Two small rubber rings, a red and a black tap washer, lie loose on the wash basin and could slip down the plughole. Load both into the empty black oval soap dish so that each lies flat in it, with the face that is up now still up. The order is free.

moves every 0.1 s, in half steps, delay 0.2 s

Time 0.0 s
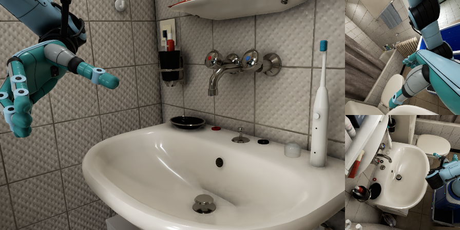C513 R462510355569541441431513429114t518487647i525624648m505625649r485625645l467623622e400431330

hold
Rt508504502i500504499m500501500
Rt544531501i502518492m500511498r500505499l500501500
Rt568567484i504534480m500527495r498514495l497505497
Rt559597460i506540471m500541486r496535482l492512492
Rt512602444i505528476m501543476r495535480l488519484
Rt479573456i503515486m501523484r496528479l489520481
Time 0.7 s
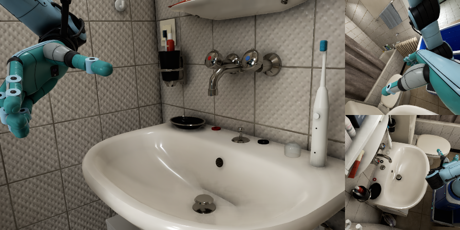C513 R462510355569541441431513429097t577532642i528648636m505645646r484635642l465625621e400431330

Rt478534479m500512489r498511491l495507492
Rt489509495i499501499l498503497
Rt498491508i491470523m499474517r500486511l500497503
Rt491474514i488431535m499410519r503437524l502474516
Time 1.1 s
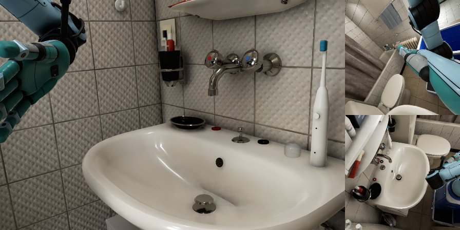C513 R462510355569541441431513429036t572620591i532669618m505678626r479670620l454644605e400431330

Rt479458513i491403526m502380478r507392495l512424512
Rt464448499i497424508m503411447r508400449l518409476
Rt467458494m503463452r505446438l515436450
Rt477473492m501494481r502488462l510478459
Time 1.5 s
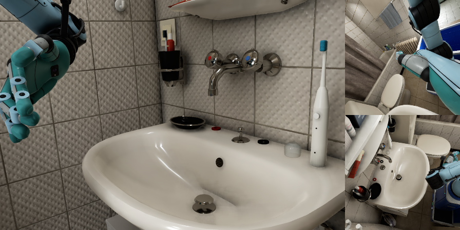C513 R462510355569541441431513429000t555588606i519587654m505568627r485577634l462588623e400431330

Rt490490495i500496499l504498485
Rt497498497i500496499m500500494r500500496l501500494
R499504501504504499500t498499498i501495498r500500498
R496510501511508497500i501496499
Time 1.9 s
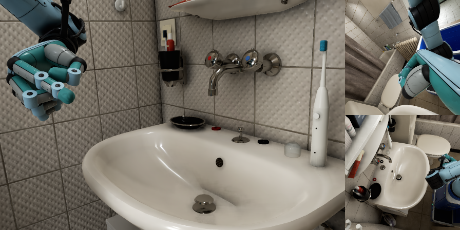C513 R462510355569541441431513429000t527554597i520562650m507552594r488548580l474546575e400431330

R493518504523514494500t499499499
R490524507530520493500i500499500
R489528511535524490500
R489530514538528490500
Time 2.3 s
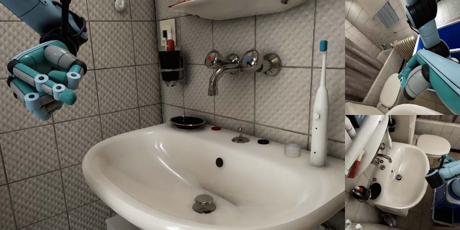C513 R461512355567544440428520434000t525553596i521558648m507552589r488548579l474546571e399431329

R487530518540528491500
R487528521540530491500
R487526524538530490500
R487526527538530490500
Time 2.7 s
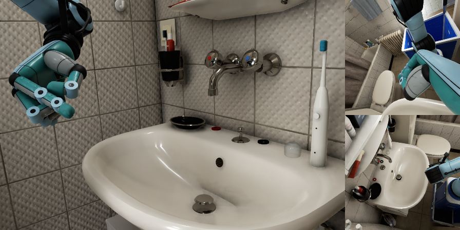C513 R459518358561553440420536451000t525553596i521557648m507552589r488548579l474546571e398431327

R488524533538532490500
R488522535538532490500
R489520537538532490500
R490518538537532491500
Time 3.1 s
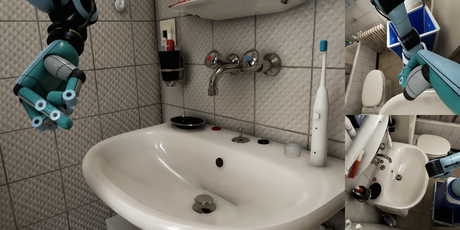C513 R456522363554562442417549475000t525553596i521557648m507552589r488548579l474546571e396431324

R490516541538534493500
R492514545538534493500
R493512547537534491500
R495510548535534493500
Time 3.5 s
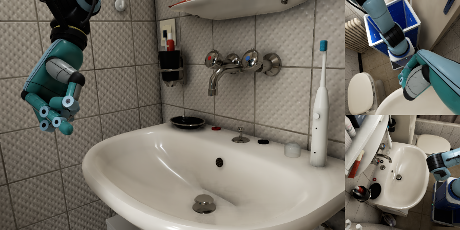C513 R454526370546570446417556503000t525553596i521557648m507552589r488548579l474546571e394431322

R496508550535536493500
R496506552537536494500
R498504554535536496500
R498502554535536496500
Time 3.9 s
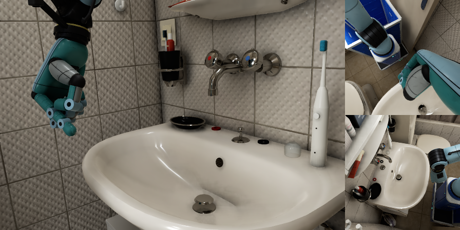C513 R453528378539579452423557530000t525553596i521557648m507552589r488548579l474546571e391431320

R499500555535536496500
R500498557535536496500
R503498557535536496500
R506498557534536497500
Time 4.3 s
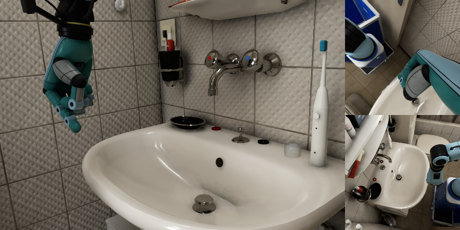C513 R452529388532586461434550556000t525553596i521557648m507552589r488548579l474546571e389432318

R507498558534536497500
R509496559534536497500
R509494559533538498500
R510494558534538500500
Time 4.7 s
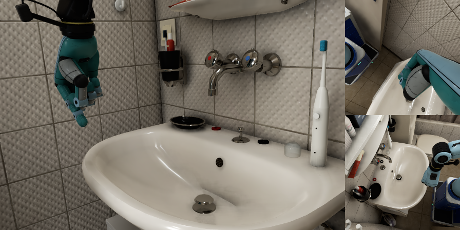C513 R453529398527592471449539577000t525553596i521557648m507552589r488548579l474546571e387432316

R513496558534538500500
R515496559534538500500
R517496559533538501500
R520496559533538501500
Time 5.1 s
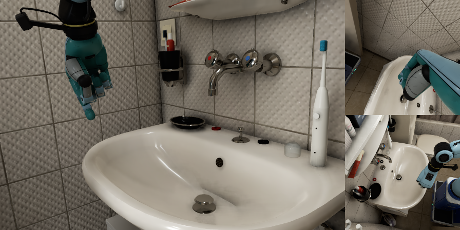C513 R454528408522596483468523592000t525553596i521557648m507552589r488548579l474546571e386432315

R524496558533538501500
R527498558531540503500
R530500558531540503500
R533500558528540503500
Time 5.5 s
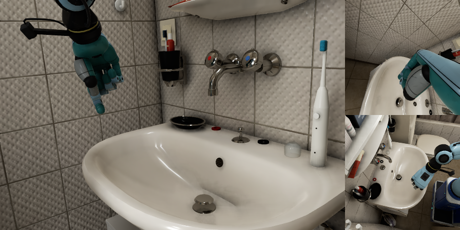C513 R458527419518598496489506599000t525553596i521557648m507552589r488548579l474546571e387433316

R537502556528542503500
R541504558527542501500
R547508555527542501500
R550510555525544503500
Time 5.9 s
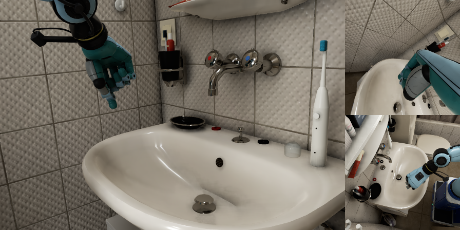C513 R464527429516598508513490599000t525553596i521557648m507552589r488548579l474546571e390432318

R556512552524544501500
R560516550524544501500
R564518546521546501500
R567520543520546500500
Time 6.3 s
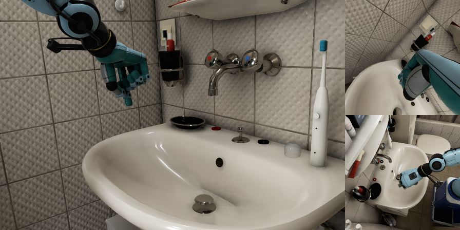C513 R472529438517597517537478590000t525553596i521557648m507552589r488548579l474546571e395432324

R571522539518546498500
R574522533517548497500
R577526528514548497500
R577526525513548496500
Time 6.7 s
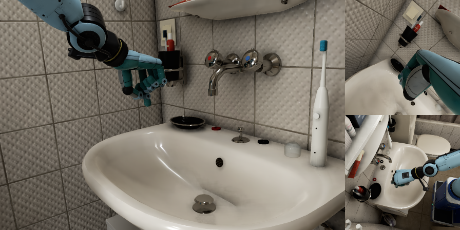C513 R484532446522595523559469574000t525553596i521557648m507552589r488548579l474546571e403431334

R579530519511548494500
R579532514511548494500
R581536509510548493500
R579538508508548491500
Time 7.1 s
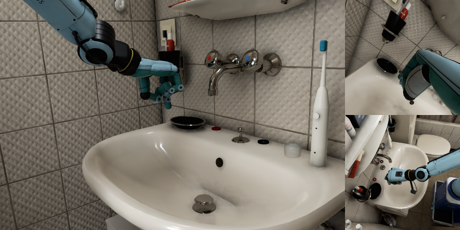C513 R498536449529593523576463553000t525553596i521557648m507552589r488548579l474546571e410432345

R578542507508546491500
R574542505506542491500
R565540508504534493500
R554534511501526493500
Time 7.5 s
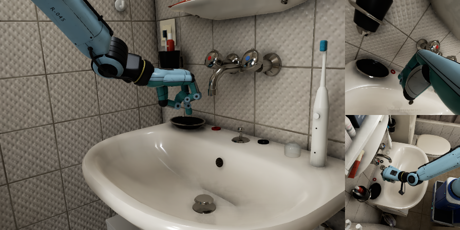C513 R511542450538590519586458529000t525553596i521557648m507552589r488548579l474546571e419435358

R538526510
R521516507500508497500
hold
hold
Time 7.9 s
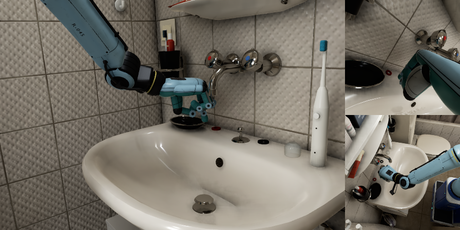C513 R520547452543589515588455516000t525553596i521557648m507552589r488548579l474546571e424438366

hold
hold
R504502504503500494500
R511504508506498489500
R518508515508496480500
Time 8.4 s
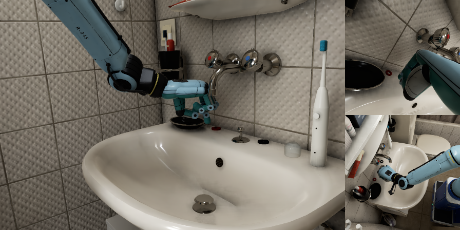C513 R521548452543589515588455515000t525553596i521557648m507552589r488548579l474546571e425439367

R527510521510496476500
R533516527513494473500
R536520529513494473500
R534522528513494476500
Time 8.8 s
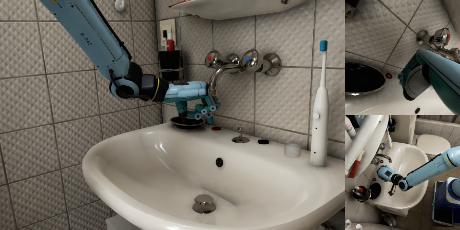C513 R524549455552583519582445514000t525553596i521557648m507552589r488548579l474546571e428442372

R531522528510496479500
R524524521
R518524515504498490500
R511520508
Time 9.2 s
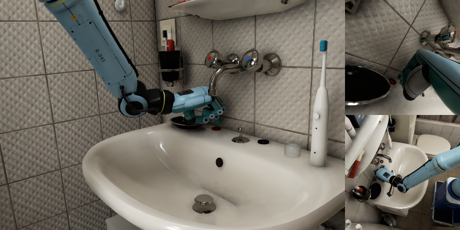C513 R530552460562574526574434513000t525553596i521557648m507552589r488548579l474546571e434447379

R506518503
R501510501
R500506500
hold
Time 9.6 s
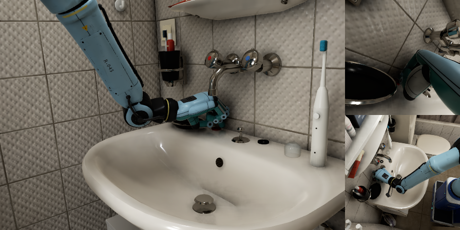C513 R532555461564572527572432513000t525553596i521557648m507552589r488548579l474546571e436450382

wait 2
R494502497
R486500494
R476500490
R467500488
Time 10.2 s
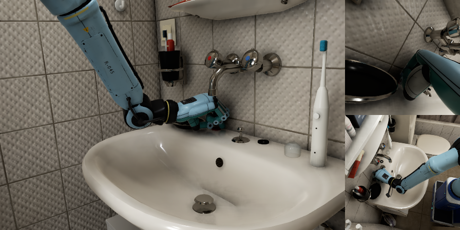C513 R532555461564572527572432512000t525553596i520558649m507552589r488548579l474546571e436450382

R460500483
R456500482
R459500482
R462500485
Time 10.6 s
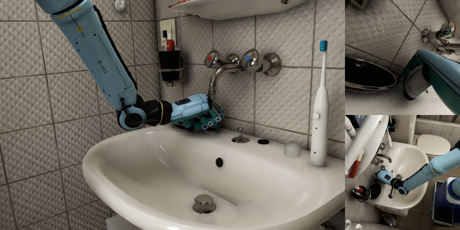C513 R527555459564572527572432512000t525553596i520557648m507552589r488548579l474546571e433448381

R470500487
R477498492
R486492494
R491484494499500501500
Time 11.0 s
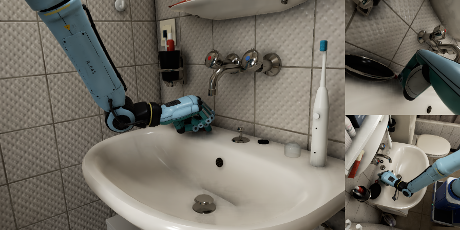C513 R521555456564572527572431512000t525553596i520557648m507552589r488548579l474546571e430447379

R490472490497500506500
R483466483496502510500
R474464469493504518500
R466470461490506521500
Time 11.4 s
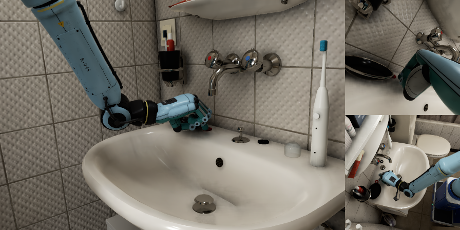C513 R519553455563573526573433513000t525553596i520557648m507552589r488548579l474546571e427444375

R464476456489506523500
R467484462490504518500
R479492473492504511500
R490496487496502507500
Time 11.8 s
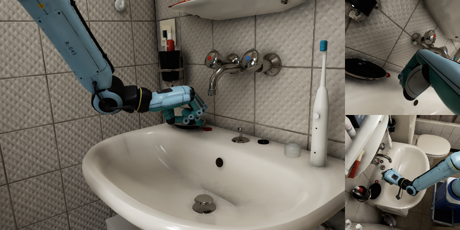C513 R513548449555581521580442514000t525553596i520557648m507552589r488548579l474546571e421438365

hold
R499500499499500501500
hold
hold
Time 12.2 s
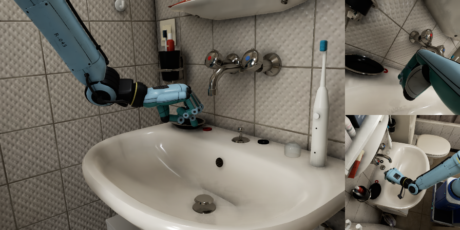C513 R511548446552584518583446514000t525553596i520557648m507552589r488548579l474546571e419437363

R506500506500492497500
R511502511499484496500
R521504518499472493500
R524504524500464492500
R528504528501460490500e531504503
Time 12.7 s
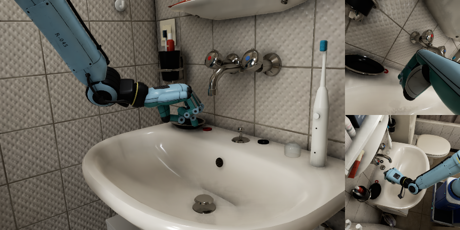C513 R512548447552583520581444519000t525553596i520557648m507552589r488548579l474546571e420438363

R529506531503456489500
R531508534503454489500
R533510535504454490500
R534510537506454491500
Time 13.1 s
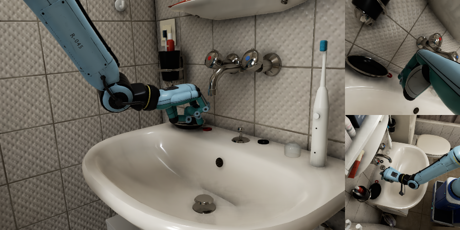C513 R517549453551580532571440536000t525553596i520557648m507552589r488548579l474546571e426439363

R534514537506454491500
R531512534506458494500
R526514531504464496500
R520514525506472497500
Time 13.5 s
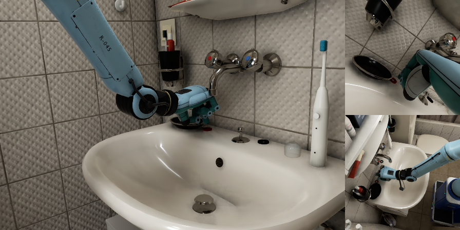C513 R522550459546576546556436552000t525553596i520557648m507552589r488548579l474546571e435442365

R514516520504480499500
R510518515504486499500
R507518510503490500500
R504516507
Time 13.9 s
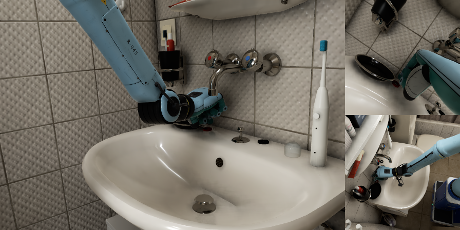C513 R525552464539575554547434558000t525553596i520557648m507552589r488548579l474546571e442445368

R503512503
R500508500
hold
R496502496
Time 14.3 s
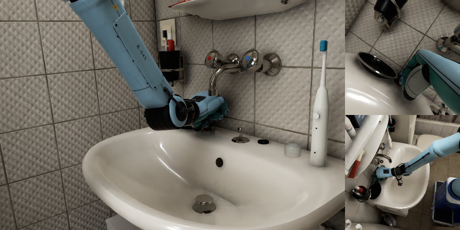C513 R526555465537574556545433559000t525553596i520557648m507552589r488548579l474546571e444447369

R491502492
R486500486
R483500480
R480498478
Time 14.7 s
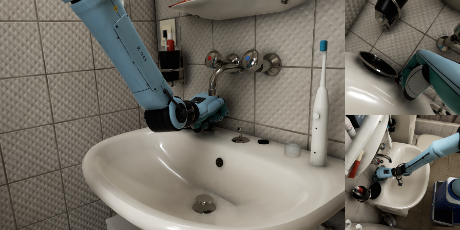C513 R525555464537574556545433559000t525553596i520558648m507552589r488548579l474546571e444447368

R480500478
R480500480
R484498485
R490492490
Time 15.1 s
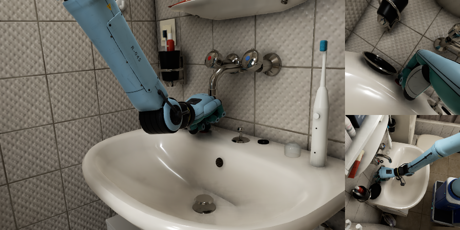C513 R522555461537574556545433559000t525553596i520557648m507552589r488548579l474546571e442445366

R496484493
R493478490500504500500
R486472483500508500500
R474476472499514501500
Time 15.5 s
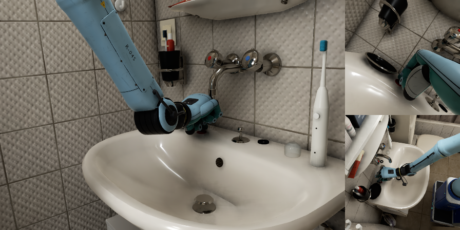C513 R520554459537574556545433559000t525553596i520557648m507552589r488548579l474546571e439444364

R464482462497520500500
R462492456496524501500
R464496459496524501500
R477498472499516501500
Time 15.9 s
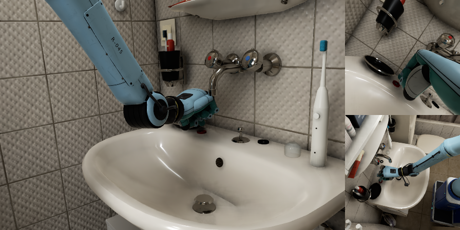C513 R516550454542575552550433555000t525553596i520557648m507552589r488548579l474546571e431440360

R489500486
hold
hold
hold
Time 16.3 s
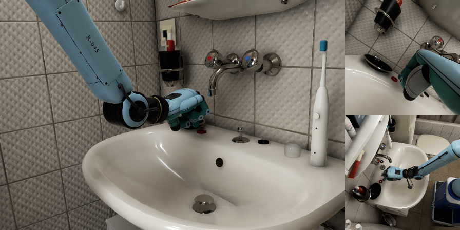C513 R513550450545575548555434551000t525553596i520557648m507552589r488548579l474546571e428439358

R487500482496506504500
R474500461492512509500
R466500430489520514500
R471500407487522516500
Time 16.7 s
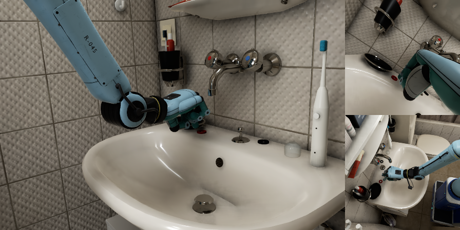C513 R511550447545577545558436551000t525553596i520557648m507552589r488548579l474546571e425438356

R491500390489522517500
R518500382492520517500
R547498387494518517500
R573496395497514514500
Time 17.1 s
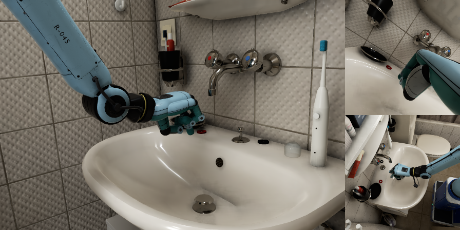C513 R508550430543583535569445547000t525553596i520557648m507552589r488548579l474546571e417434346

R596494414500512511500
R613492434503508508500
R624490457506506506500
R627488474507504504500
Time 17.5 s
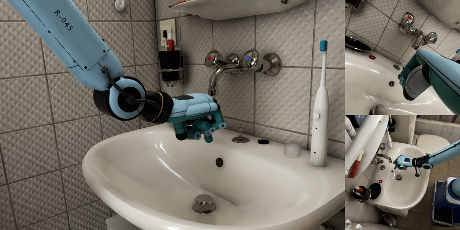C513 R522550415539586533576450542000t525553596i520557648m507552589r488548579l474546571e419434342

R617492492509502503500
R602494508
R578498518504500501500
R555498524
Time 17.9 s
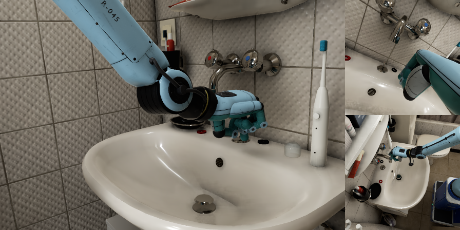C513 R542548413537586536578451539000t525553596i520557648m507552589r488548579l474546571e431437345

R533500518
hold
hold
hold
